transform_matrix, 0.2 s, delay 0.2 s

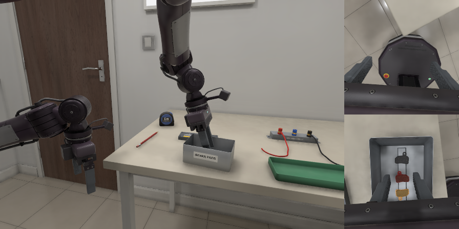R 607 -116 805, 15 -28 -95, -88 -48 0, 42. L 294 88 723, 0 0 -100, 0 -100 0, 110. Camera 163 -444 1044, 64 72 -25, 75 -66 1
right matrix: 0.456 -0.877 0.153 0.607 -0.831 -0.481 -0.279 -0.116 0.318 0.000 -0.948 0.805; gripper: 0.042
left matrix: 1.000 0.000 -0.003 0.294 0.000 -1.000 0.001 0.088 -0.003 -0.001 -1.000 0.723; gripper: 0.110

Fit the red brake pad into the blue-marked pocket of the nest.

right matrix: 0.456 -0.876 0.156 0.606 -0.831 -0.482 -0.279 -0.116 0.320 -0.003 -0.948 0.790
left matrix: 1.000 0.000 -0.001 0.294 0.000 -1.000 0.001 0.088 -0.001 -0.001 -1.000 0.723
